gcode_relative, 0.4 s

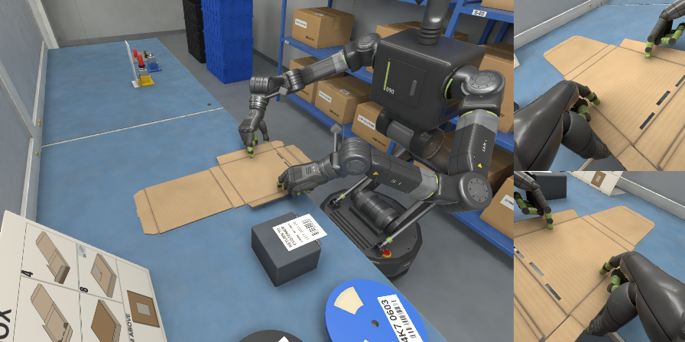R 605 -103 813, -11 36 -93, 92 40 5, 57, tips 5 -4 123, 16 93 125, 6 44 74, -10 40 66, -21 39 60. L 606 116 814, -10 -36 -93, -92 40 -5, 46, tips 5 -6 124, 17 -90 126, 6 -44 71, -10 -40 63, -21 -39 57. Base. Camera 1010 630 1386, -37 -69 -62, -89 46 2

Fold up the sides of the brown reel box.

T1 G91 G1 X1.2 Y29.0 Z4.7 A-9.8 B2.4 C-2.6 S40.7
T1 M100 (thumb) 6.7 3.7 0.0
T1 M100 (index) -1.1 -0.2 0.3
T2 G91 G1 X1.4 Y-28.5 Z4.7 A9.6 B2.5 C2.6 S41.9
T2 M100 (thumb) -0.9 12.1 -0.2
T2 M100 (index) -1.0 -11.9 0.1
T2 M100 (middle) 0.0 -0.1 -3.8
T2 M100 (ring) 0.1 0.1 -2.7
T2 M100 (little) 0.1 -0.5 -2.9
